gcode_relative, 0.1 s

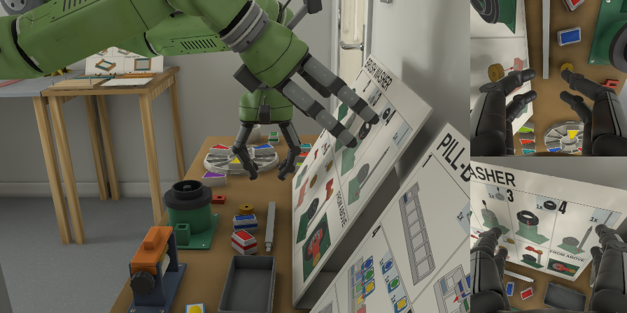R 662 -109 1036, 68 21 -71, 29 -96 0, 126, tips 18 -74 147, 18 74 147, -18 74 147, -18 -74 147. L 562 57 890, -1 0 -100, -100 0 1, 34, tips 18 24 147, 18 -26 146, -18 -26 147, -18 26 147. Base. Camera 611 -721 1197, -13 93 -34, 99 12 -5

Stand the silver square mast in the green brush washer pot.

T2 G91 G1 X0.1 Y0.3 Z-0.5 A0.0 B0.0 C0.0 S16.7
T2 M100 (thumb) 0.0 -6.6 -3.5
T2 M100 (index) 0.0 9.7 -4.5
T2 M100 (middle) 0.0 9.6 -4.5
T2 M100 (ring) 0.0 -9.6 -4.5
